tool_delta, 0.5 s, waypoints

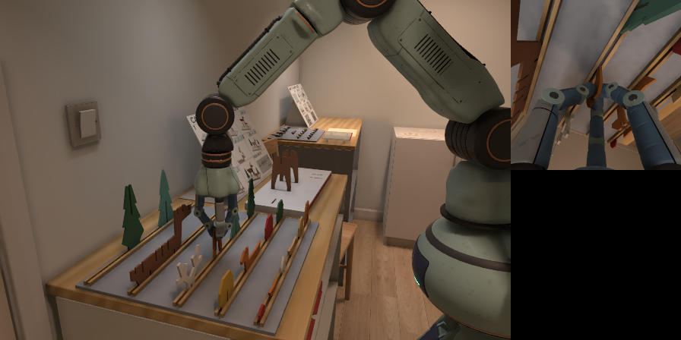R -78 348 704, -1 100 0, 95 1 -32, 0, tips 0 -9 146, 5 4 146, -5 5 145. Base. Camera 422, 0 29 96, 100 0 0

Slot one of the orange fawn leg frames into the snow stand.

R581528425500500516543t500530478i466479463m533479465 B500500500
